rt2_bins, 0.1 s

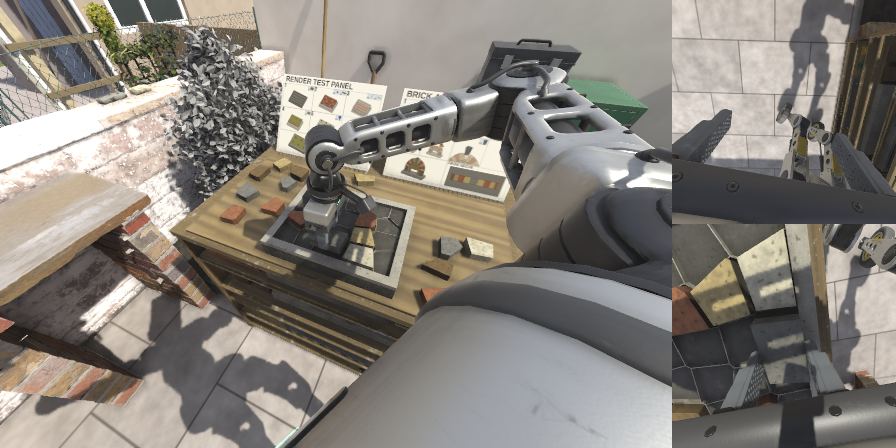R 376 -232 111, 0 0 -100, -54 84 0, 45. L 330 400 359, 0 0 -100, 33 -94 0, 110. Base. Head -37 47. Camera 104 -48 499, 54 -41 -73, -60 -80 0

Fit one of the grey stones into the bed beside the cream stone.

0 129 128 125 128 128 128 173 128 128 128 128 128 128 0 128 128 128 128 128
